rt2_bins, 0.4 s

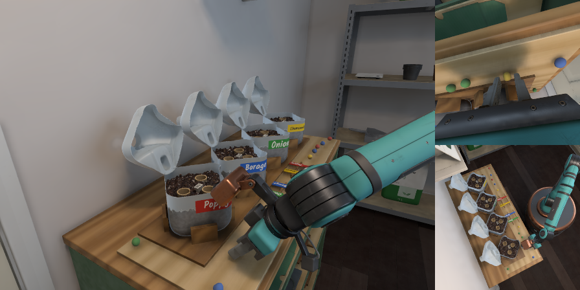R 443 476 32, 61 21 -77, -32 95 0, 29. Camera 124 787 436, 73 -59 -36, -64 -77 -2

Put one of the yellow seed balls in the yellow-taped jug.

0 128 128 128 128 128 128 195
